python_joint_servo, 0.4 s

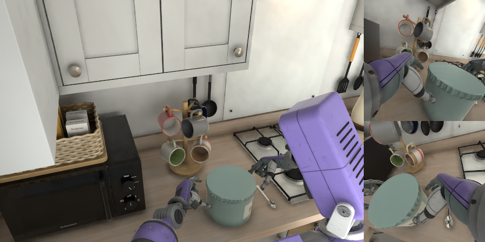R joints 96 49 -59 127 70 -66 96, 458 -11 122, -19 72 -67, 96 -1 -27, 59, tips 15 -4 124, 15 98 125, 6 43 74, -10 40 66. L joints 139 92 -121 128 111 -11 23, 463 195 121, 16 -79 -59, -96 1 -28, 60, tips 15 4 124, 16 -97 125, 6 -44 74, -10 -40 66. Torso joints 399. Camera -214 497 877, 81 -27 -53, -32 -95 0
right.servo_j([1.676, 0.861, -1.035, 2.214, 1.227, -1.152, 1.672])
right.gripper.move(0.059)
right.move_thumb(0.015, -0.004, 0.124)
right.move_index(0.015, 0.098, 0.125)
right.move_middle(0.006, 0.043, 0.074)
right.move_ring(-0.010, 0.040, 0.066)
left.servo_j([2.418, 1.611, -2.111, 2.236, 1.937, -0.189, 0.398])
left.gripper.move(0.060)
left.move_thumb(0.015, 0.004, 0.124)
left.move_index(0.016, -0.097, 0.125)
left.move_middle(0.006, -0.044, 0.074)
left.move_ring(-0.010, -0.040, 0.066)
torso.move(0.399)

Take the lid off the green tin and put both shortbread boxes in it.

right.servo_j([1.703, 0.806, -1.077, 2.215, 1.166, -1.167, 1.751])
right.move_ring(-0.010, 0.040, 0.067)
left.servo_j([2.396, 1.551, -2.098, 2.258, 1.621, -0.160, 0.722])
left.gripper.move(0.059)
left.move_middle(0.006, -0.044, 0.075)
left.move_ring(-0.009, -0.040, 0.066)
